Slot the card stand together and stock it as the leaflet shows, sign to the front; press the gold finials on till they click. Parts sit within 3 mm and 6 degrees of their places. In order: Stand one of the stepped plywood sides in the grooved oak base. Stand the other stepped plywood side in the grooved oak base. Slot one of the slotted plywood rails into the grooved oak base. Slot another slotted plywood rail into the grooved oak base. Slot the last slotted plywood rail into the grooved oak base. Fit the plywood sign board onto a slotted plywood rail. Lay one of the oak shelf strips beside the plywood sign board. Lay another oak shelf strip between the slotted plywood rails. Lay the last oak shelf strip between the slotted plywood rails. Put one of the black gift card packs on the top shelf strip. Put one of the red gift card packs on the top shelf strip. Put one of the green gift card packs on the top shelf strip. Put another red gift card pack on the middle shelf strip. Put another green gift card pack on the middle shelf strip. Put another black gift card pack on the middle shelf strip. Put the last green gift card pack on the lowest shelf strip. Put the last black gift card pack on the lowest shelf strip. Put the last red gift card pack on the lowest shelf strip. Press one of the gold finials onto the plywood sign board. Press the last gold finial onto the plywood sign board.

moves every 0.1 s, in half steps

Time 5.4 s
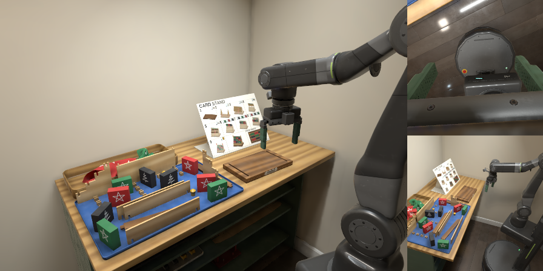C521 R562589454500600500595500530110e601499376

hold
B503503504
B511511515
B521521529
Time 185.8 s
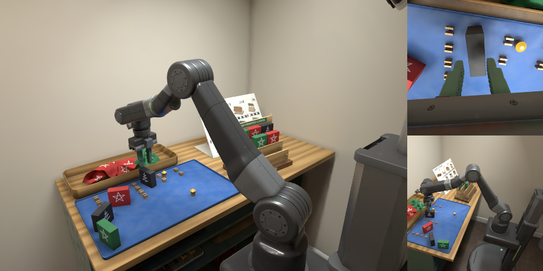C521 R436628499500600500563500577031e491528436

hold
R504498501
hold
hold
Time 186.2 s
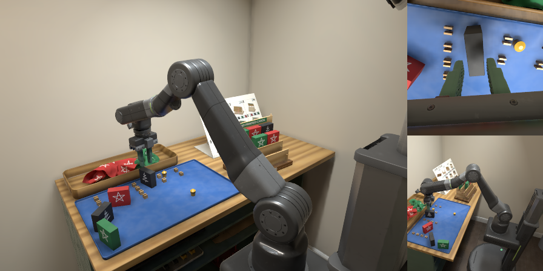C521 R437627499500600500563500577031e491528436

hold
R501512498500500500513
R503526499
R503536499
R503538499
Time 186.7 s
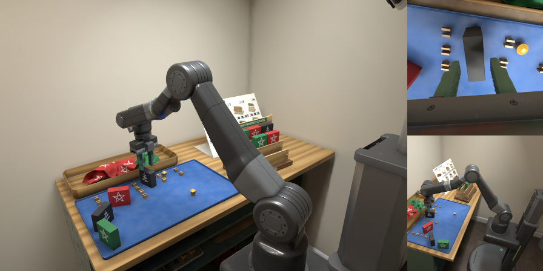C521 R437632500500600500563500577044e490530437

R501534498
R501526498
R501512498
R503502499
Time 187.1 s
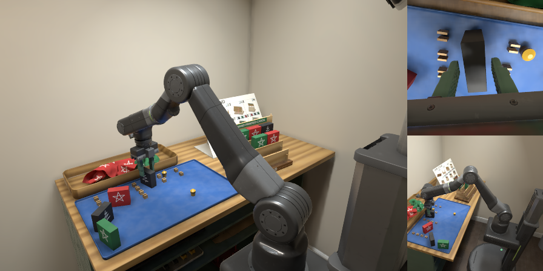C521 R437638499500600500563500577044e488532438

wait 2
R501498498500500500460
R501498498500500500460
R500498500500500500460
hold
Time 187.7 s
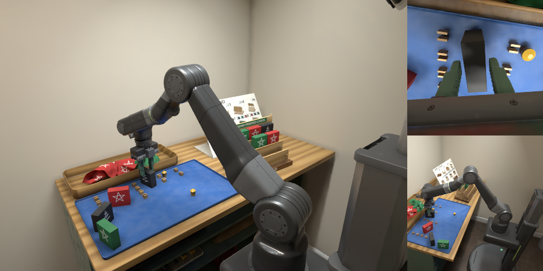C521 R437638499500600500563500577028e488532438

R503500499500500500472
hold
R503496499
R503478499
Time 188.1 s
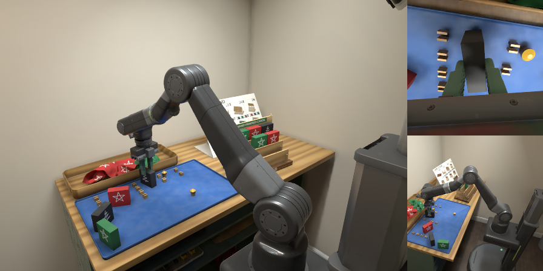C521 R437638499500600500563500577026e488532438

R507456500500498500500
R538436504502490501500
R573426505503478499500
R603428508504470498500
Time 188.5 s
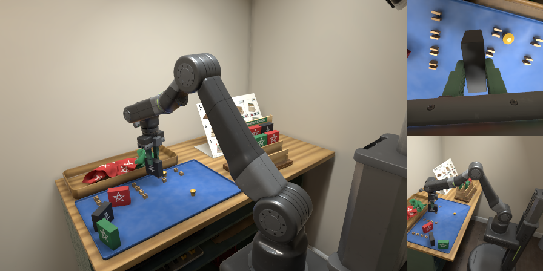C521 R447624500500600502554499584026e496525435

R618438511502466497500
R625446514502464497500
R628452513505462496500
R628456513507460497500
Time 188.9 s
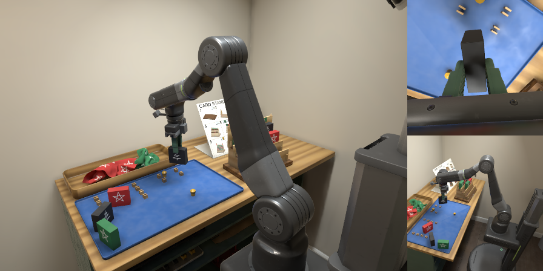C521 R474613503501600505529495596026e513514430

R628456513506460499500
R631458512504462498500
R631460512504462498500
R630464514506460499500
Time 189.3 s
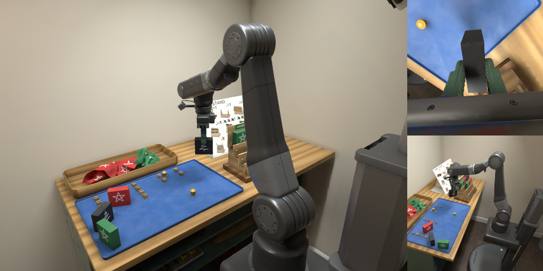C521 R502605506499600508500492600026e528507424

R630466517506460499500
R631470520506460499500
R630474521507458500500
R630486529507458500500
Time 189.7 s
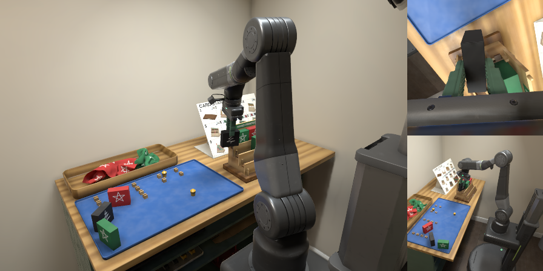C521 R530599511495599512470487594026e540504420

R624498537504458501500
R598524548504464501500
R566544553504472501500
R530548542503482499500
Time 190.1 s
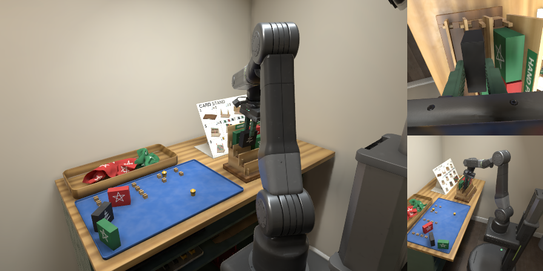C521 R549605521491599513448485584026e545506429

R506538528
R495518511
R496504502
hold
